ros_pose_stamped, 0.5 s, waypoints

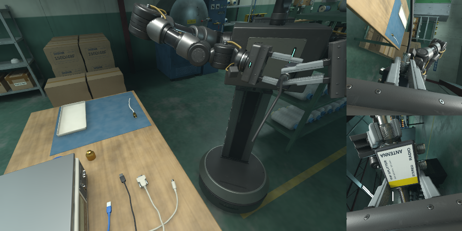R 441 6 342, 35 94 -6, 8 -10 -99, 55. L 520 -22 358, -18 -92 -34, -23 -30 93, 17. Camera 961 -151 513, -77 -29 -57, -34 94 -3
right_pose: {position: {x: 0.4413, y: 0.0063, z: 0.3417}, orientation: {x: -0.724, y: 0.088, z: -0.159, w: 0.665}}
right_gripper: {position: 0.0548}
left_pose: {position: {x: 0.5195, y: -0.0225, z: 0.3584}, orientation: {x: 0.806, y: -0.146, z: -0.007, w: 0.573}}
left_gripper: {position: 0.0172}

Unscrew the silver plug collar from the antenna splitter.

right_pose: {position: {x: 0.4408, y: 0.0043, z: 0.3415}, orientation: {x: -0.726, y: 0.093, z: -0.157, w: 0.663}}
right_gripper: {position: 0.0447}
left_pose: {position: {x: 0.5178, y: -0.0251, z: 0.3622}, orientation: {x: 0.966, y: -0.182, z: 0.092, w: 0.157}}
left_gripper: {position: 0.0000}
